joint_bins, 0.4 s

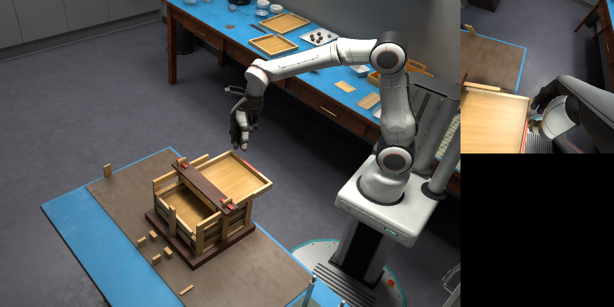R joints 72 14 106 -19 61 38, 259 -486 221, 35 38 -86, -46 -73 -51, 24, tips 21 43 177, 34 89 178, 9 89 178, -14 57 94, -31 55 85. Torso joints 580. Base. Camera 1330 203 1255, -63 -43 -65, -61 79 7

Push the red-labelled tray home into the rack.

148 129 154 159 128 146 46 128 128 128 128 128 128 128 128 128 128 128 128 128 128 128 128 128 128 128
